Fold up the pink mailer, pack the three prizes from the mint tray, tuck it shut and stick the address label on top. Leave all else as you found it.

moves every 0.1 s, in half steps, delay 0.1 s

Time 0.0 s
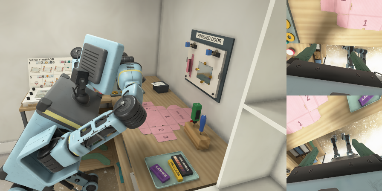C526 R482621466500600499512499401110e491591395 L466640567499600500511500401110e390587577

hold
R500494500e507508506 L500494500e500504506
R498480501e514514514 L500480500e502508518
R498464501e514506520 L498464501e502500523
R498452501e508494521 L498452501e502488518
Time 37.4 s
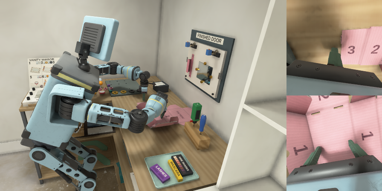C526 R528685536490593535596499529089e497636449 L508686605500600500502500400000e439626639

L503516501
L503512501
hold
hold
L505508492
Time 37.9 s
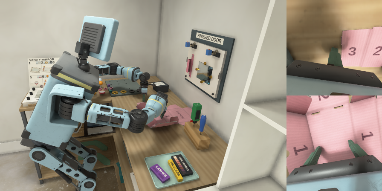C526 R528685536490593535596499529089e497636450 L508687605500600500502500400000e439627639

L509506484
L511504477
L509502479
L506498487499502496500
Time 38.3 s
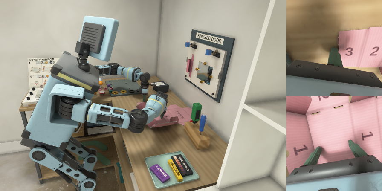C526 R528685536490593535596499529089e497636449 L509687602500600501502501400000e441628637

L504492494498502488500
L506488493496500465500e452494532
L506486493492498443500e420498549
L505484492486492433500
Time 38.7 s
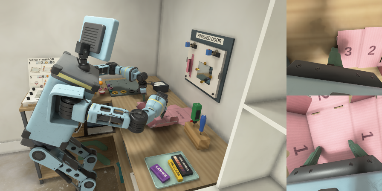C526 R529685536490593535596499529089e497636449 L510685602517598500503499400000e436627641

L505480490480482433500
L503476486468456454500
L503472484456440480500
L505460479449458493500
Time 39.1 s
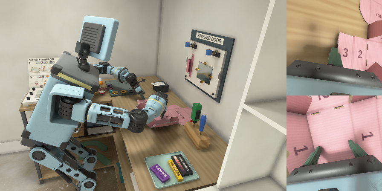C526 R529685536490593535596499529089e497636449 L510680600556583493528473408000e417630650

L510444471447484496500
L517432453452506503500
L524426438460518508500e530482493
L530428419473524514500
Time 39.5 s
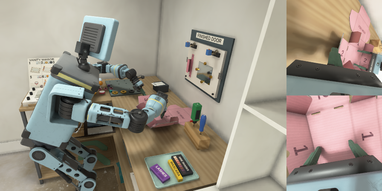C526 R529685536490593535596499529089e497636449 L511668593555578470532447421000e415629650

L533440405488526519500
L533458394503526525500
L533472394519524527500e628466425
L528484407534522530500
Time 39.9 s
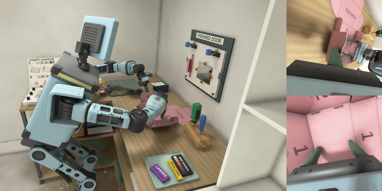C526 R529685536490593535596499529089e497636449 L518656570532586459525451416000e440623638

L521484429543524529500
L512466464540536515500
L505448496532548499521
L513456517523556494500
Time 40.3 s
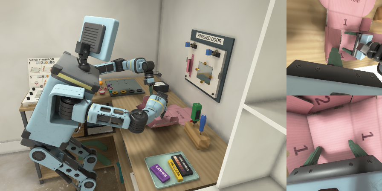C526 R529685536490593535596499529089e497636449 L521650560514597479509478403000e456615623

L528476524519560495540
L539490526518562498532e519480470
L541496525516566498540e520482467
L541504525516568498500e518492468
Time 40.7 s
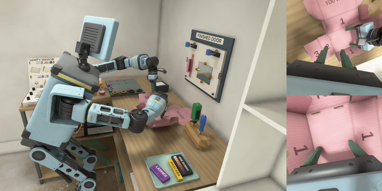C526 R529685536490593535596499529089e497636449 L526645564510599488464493407048e460609617

L543514525516568498532e522496462
L544532520516566498500e522502462
L545548518515564499522
L540574515513558501500
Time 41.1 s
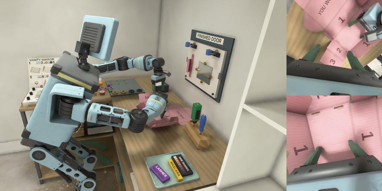C526 R529685536490593535596499529089e497635449 L535649569506600496424502436094e464607609

L536586512511550500505
L524594508508534499500
L515588505504520500500
L508574504
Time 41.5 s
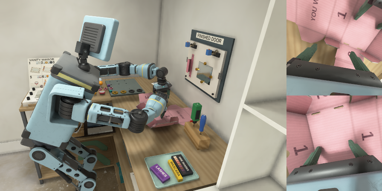C526 R529685536490593535596499529089e497636449 L541667571505600501407505463106e468615602

L505560502502504499500
L504536500
hold
hold
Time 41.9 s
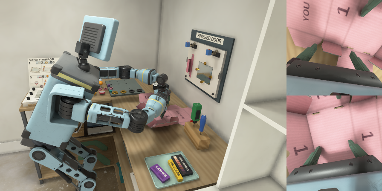C526 R529685536490593535596499529089e497636449 L542677571505600502406505466106e469622601

hold
R496534506 L497520492499500503503
R494540507 L492536484e503510497
R494542507 L490530484499500503500
L489508493499500503500
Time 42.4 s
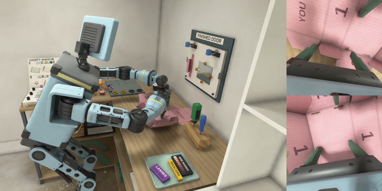C526 R529685536490593536596499529089e497636450 L540681568504600502406504467109e469623601

L487492499498502505500
L482482498497506510500
R496542506 L478476498495508515500
L473472495495508517500
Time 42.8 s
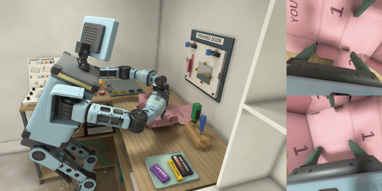C526 R528685536490593535595499530089e497636450 L538678568501600501405501469110e468622602

L468474493494508517500
L464476490492506520500
L462480489493502522500
L457486486495500521500
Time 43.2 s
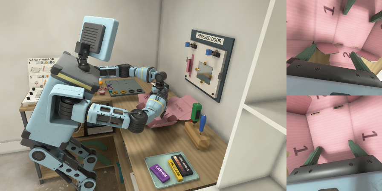C526 R528685536489593535595499530089e497636450 L533671567493600498404493472110e468619603

L455496487496500518500
L450504486495502515500
L441508483496502512500e486506531
L438510482e481504535
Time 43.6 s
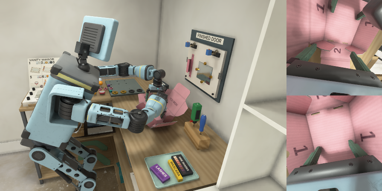C526 R528685536489593535595499530089e497636450 L524666565486599496405486473110e466618607

L457520488502500499500
L482526496503500490484
L500526500502500493500
L510524503500500500468
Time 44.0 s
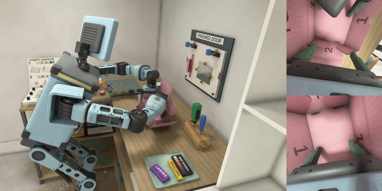C526 R528685536489593535595499530089e497636450 L516668562492600498404491472107e462619614

R498534505 L518528504
R499518503499502503487 L520528503501500497479
R499478503499504503500 L521530505505500490500
R502432499499506503477e508460493 L518528504503500486500
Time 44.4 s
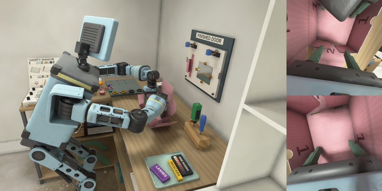C526 R528685536489593535595500530084e497636450 L518669562493600498404493472060e463619613

R509390488500512504500e510438488 L513528506503500490500
R513386472496520508484e508438480
R522396449496532512500e505448466
R527412428494546517486e501454451
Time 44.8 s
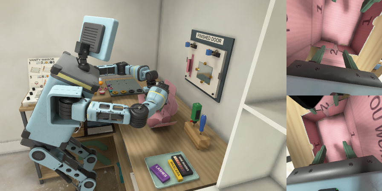C526 R529662532490593535598504518046e499623445 L520669562502600500404502472058e462618614

R534434407493558522500e498462437
R538454394492564524491
R541470387495566527500
R543480386498566529494
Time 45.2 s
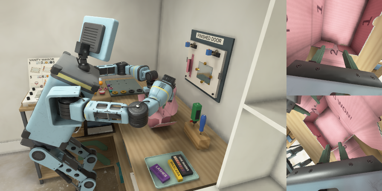C526 R535649513490593535596518480024e498618434 L520669562503600500404503472058e462619614

R543494390500564530500
R539506398500560530496e480502439
R534522413500558530500e481506449
R529538429502554529500e482514458
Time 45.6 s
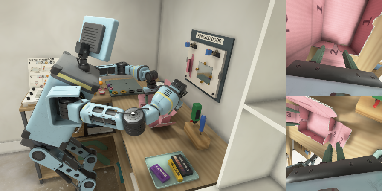C526 R543647489488591540570537439014e494618419 L521669562503600500404503472058e462619614

R521560454503548526500e486530469
R513576476503540525500e488538479
R504578500502528518500
R499570515502518512500
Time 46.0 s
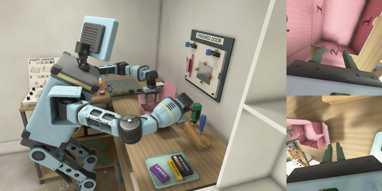C526 R547660478485586548531550419014e491625411 L521669562503600500404503472058e462619614

R498556522
R498544522501504502500
R499526515
hold
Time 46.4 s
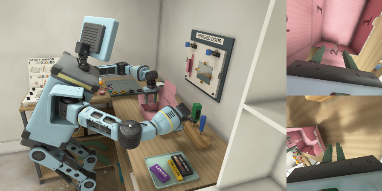C526 R546670481485585550525552418014e490629412 L521669562503600500404503472058e462619614

hold
hold
hold
R498466529507498502514 L501530504498500507500
R491434557512498504526 L501532504499500509495
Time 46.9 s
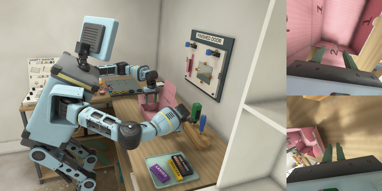C526 R545670482485585550524553418015e490630412 L521669562503600500404503472058e462619614

R486438571510498505500e514478527 L500534504499500509500
R483464570503500503525 L500536504
R484482568 L501534504498500507500
R486498565501500497531
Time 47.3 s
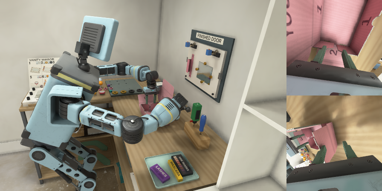C526 R541658497483582555524558422061e493626417 L520669562501600500404501472051e462619614

R488512566503504486500
R493524567507510474518
R497534561512512464500e491518480
R502540551511514455500
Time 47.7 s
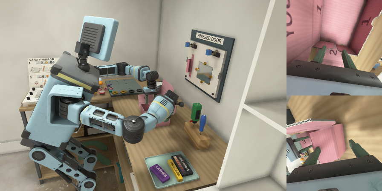C526 R538661511497581559528557423094e494628420 L520669562500600500404500472051e463619614

R502540535502516452500
R500538523492516454480
R492540518478516457500
R486544514467518461472
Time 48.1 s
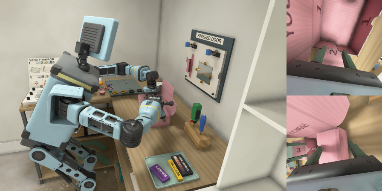C526 R537669518532577556537544418077e492631416 L520669562500600500404500472051e463619614

R496542506462516471500
R507542495460514483480
R511542490462512490500
R508540493470510494490
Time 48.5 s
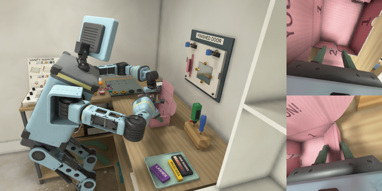C526 R536677517553581525532508406041e496630428 L520669562501600500404501472051e463619614

R511530490480506499490
R511520490490502502490e502494506
R510510488496502501490
R509502490499502503476
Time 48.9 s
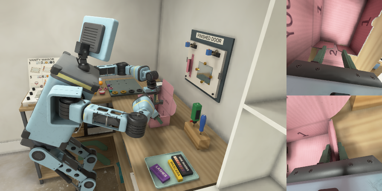C526 R537680516556581517530499405024e497629431 L520669562501600500404501472051e463619614

R509502490
R509502495
R508502497
hold
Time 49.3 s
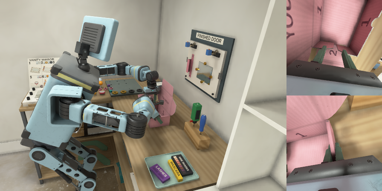C526 R537679514555582517529500404009e497629429 L520669562501600500404500472051e463619614

hold
R506508500498500501505
R506514500501500502500
R506522500
R506530500
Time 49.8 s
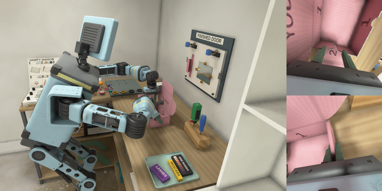C526 R537679514555582517529500404009e496629429 L520669562500600499404500472051e463619614

R506536500
R506544500
R506550500499500503505
R504554500
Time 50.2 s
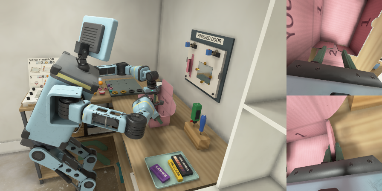C526 R537680514556581518530500404010e496630429 L520669562501600499404500472051e463619614

R504546500
R504540500 L500526506500500506505
R504532500 L501490508498494505500
R505526502 L499448513495486504496
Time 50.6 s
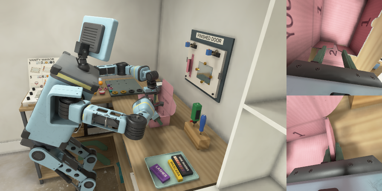C526 R537682514555582517529500404010e496631429 L520669562500600500404500472054e463619614

R505524502 L498418522487470500496e481462528
L493420532480454499496
L492444541478444498500
L492464548477440500496
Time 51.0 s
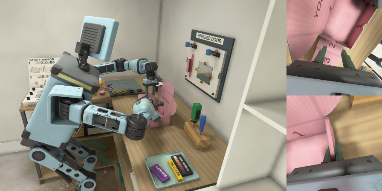C526 R537682514555582517530500404010e496631429 L518653568502599489415496447045e459614619

L490478555474438505496
L487484562473438508500
L483490570474440510496e438508557
L481496575475442513500e435506554
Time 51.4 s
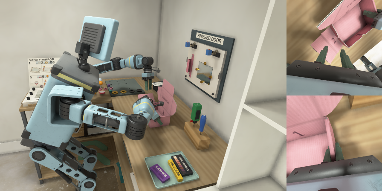C526 R537682514555582517529500404010e496631429 L515648582509595471453478415037e445615635

Re500506504 L481504575474442516496
L481516571475444518500
L487534562476448517496
L488556549479454518500
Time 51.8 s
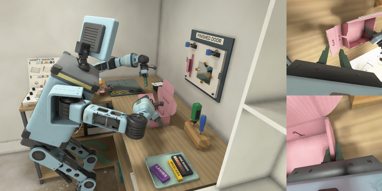C526 R537682514555582517529500404010e496630430 L511650596512591459490460409029e435617642

L495568532482462515496
L500576513486470514500
L504576494491480510496
L507566485494488507500
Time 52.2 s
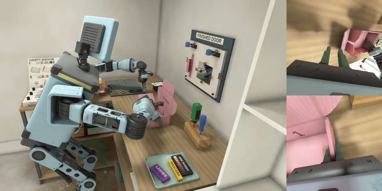C526 R537682514555582517529500404010e496630430 L509664601514586452519450416021e427624646

L509552479497494503496
L508540482
L507524489500500500497
hold
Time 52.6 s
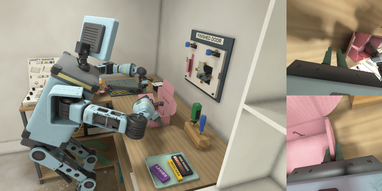C526 R537682514555582517529500404010e496630430 L511674597514586450523448418014e428629645

hold
hold
L511454466493498498514
L520410433486498497526e524474491
L525420423e533470486
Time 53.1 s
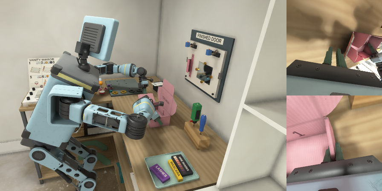C526 R537682514555582517529500404010e496630429 L511671594515584449524446419019e429628645

L525456429496500500528e539484479
L525482433
L524496438499500498531
L526512437506496487500
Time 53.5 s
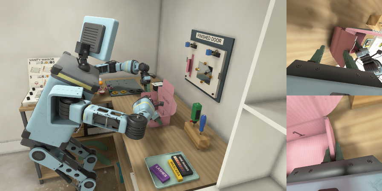C526 R537682514555582517529500404010e496630430 L516658578516582445523443422061e437624640

L530522438509490473519
L530532448512488464500
L528538460516486458500
L519540472526486461500
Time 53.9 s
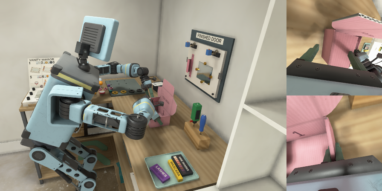C526 R537682514555582517529500404010e496630430 L521662565534581452518444419094e441626638

L509542479535484468478
L501542478543484478500
L496544478549484488464e554496455
L498542494549484499500
